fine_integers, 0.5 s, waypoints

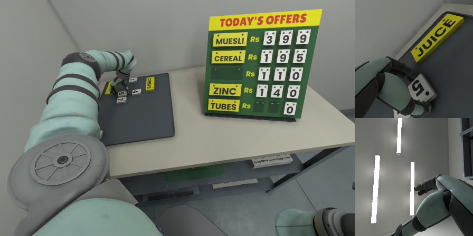R 289 -112 315, 15 44 89, 5 -90 44, 81, tips 13 -10 103, 18 89 104, 3 90 105. L 394 716 18, -1 0 -100, 75 -66 0, 46, tips 12 -9 105, 18 -68 105, 3 -68 105. Base. Head 39 42. Camera 141 55 481, 46 47 -76, 62 -78 -10
28894,-11196,31537,-2419,-7095,-30350,8060,1264,-1039,10329,1782,8906,10425,342,8967,10526,39415,71585,1807,28597,12975,-132,4616,1237,-895,10463,1803,-6784,10537,317,-6759,10534,0,0,0,6799,7330

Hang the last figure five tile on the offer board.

28879,-11199,31543,-2433,-7078,-30350,8060,1258,-1031,10331,1785,8896,10429,337,8961,10529,39707,69686,4754,28138,13680,329,2833,1346,-2956,10161,1763,-5496,10430,359,-6103,10436,2,12,-3,6794,7330
